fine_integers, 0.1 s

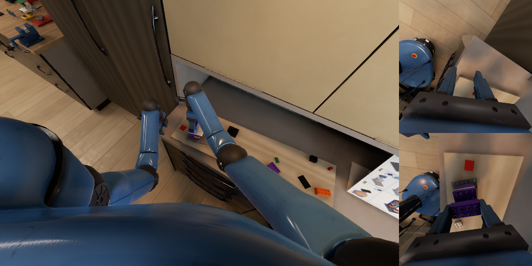R 554 152 909, 0 -1 -100, 100 -3 0, 62. L 518 333 823, 8 -2 -100, 100 0 8, 41. Base. Camera 96 17 1596, 50 12 -86, 23 -97 0
55424,15183,90911,22461,21905,-64,6230,51750,33271,82308,21754,21692,655,4133,0,0,0

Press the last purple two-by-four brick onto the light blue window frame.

55589,16765,90574,22698,21744,-36,5160,51738,33226,82332,21754,21690,653,4133,8,-12,-3
